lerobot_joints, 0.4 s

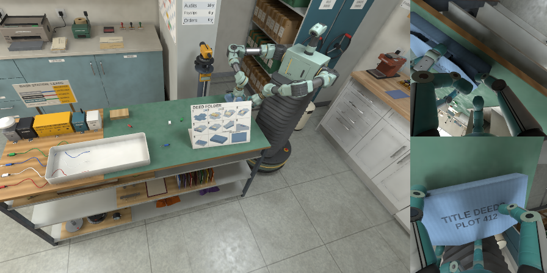R joints 86 46 -107 111 -127 102 9, 412 -267 43, -15 -15 -98, -89 -41 20, 129, tips 0 -99 137, 32 31 145, -64 36 147. L joints 97 -4 -125 112 -150 52 -109, 397 -150 43, 27 -43 -86, -46 73 -51, 10, tips 0 0 146, 17 -10 108, -16 -10 108. Torso joints 383. Base. Camera 1660 519 1162, -51 -43 -74, -72 69 10
{"right_j1.pos": 86.4, "right_j2.pos": 46.4, "right_j3.pos": -106.7, "right_j4.pos": 111.0, "right_j5.pos": -126.8, "right_j6.pos": 101.8, "right_j7.pos": 8.9, "right_grip.pos": 91, "right_thumb_x.pos": 0.0, "right_thumb_y.pos": -99.0, "right_thumb_z.pos": 137.1, "right_index_x.pos": 32.4, "right_index_y.pos": 31.3, "right_index_z.pos": 145.3, "right_middle_x.pos": -64.3, "right_middle_y.pos": 35.7, "right_middle_z.pos": 146.9, "left_j1.pos": 96.5, "left_j2.pos": -4.2, "left_j3.pos": -125.1, "left_j4.pos": 111.9, "left_j5.pos": -150.0, "left_j6.pos": 52.2, "left_j7.pos": -109.1, "left_grip.pos": 7, "left_thumb_x.pos": 0.0, "left_thumb_y.pos": -0.3, "left_thumb_z.pos": 146.4, "left_index_x.pos": 16.8, "left_index_y.pos": -9.8, "left_index_z.pos": 108.5, "left_middle_x.pos": -16.1, "left_middle_y.pos": -9.8, "left_middle_z.pos": 108.5, "t1.pos": 383.2, "forward.pos": 0.0, "left.pos": 0.0, "turn_left.pos": 0.0}

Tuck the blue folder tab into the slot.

{"right_j1.pos": 86.0, "right_j2.pos": 46.7, "right_j3.pos": -106.4, "right_j4.pos": 110.5, "right_j5.pos": -126.4, "right_j6.pos": 101.3, "right_j7.pos": 8.8, "right_grip.pos": 89, "right_thumb_x.pos": 0.0, "right_thumb_y.pos": -99.2, "right_thumb_z.pos": 136.6, "right_index_x.pos": 45.8, "right_index_y.pos": 16.4, "right_index_z.pos": 146.5, "right_middle_x.pos": -56.9, "right_middle_y.pos": 35.8, "right_middle_z.pos": 146.0, "left_j1.pos": 96.0, "left_j2.pos": -4.5, "left_j3.pos": -125.5, "left_j4.pos": 111.1, "left_j5.pos": -149.7, "left_j6.pos": 52.0, "left_j7.pos": -109.3, "left_grip.pos": 13, "left_thumb_x.pos": 0.0, "left_thumb_y.pos": 14.1, "left_thumb_z.pos": 153.2, "left_index_x.pos": 16.1, "left_index_y.pos": -10.2, "left_index_z.pos": 108.5, "left_middle_x.pos": -16.1, "left_middle_y.pos": -9.9, "left_middle_z.pos": 108.4, "t1.pos": 382.8, "forward.pos": 0.0, "left.pos": -0.1, "turn_left.pos": 0.0}
